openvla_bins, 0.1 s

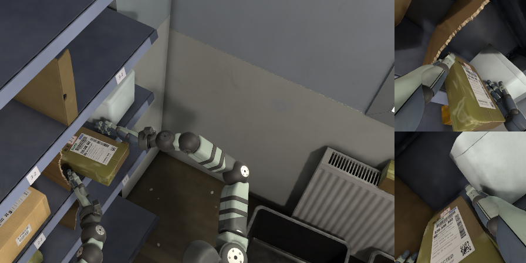R -300 38 1631, -84 43 -33, -54 -61 57, 25, tips 47 87 62, 23 120 81, 4 129 86, -15 121 82. L -311 135 1554, 40 -70 59, 92 27 -30, 25, tips 47 -87 62, 23 -121 81, 4 -128 86, -15 -121 82. Camera 1715, 10 -60 -80

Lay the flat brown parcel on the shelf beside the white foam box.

132 129 128 128 128 128 78 128 128 128 128 128 128 128 128 128 128 128 128 131 130 126 128 128 128 79 128 128 128 128 128 128 128 128 128 128 128 128
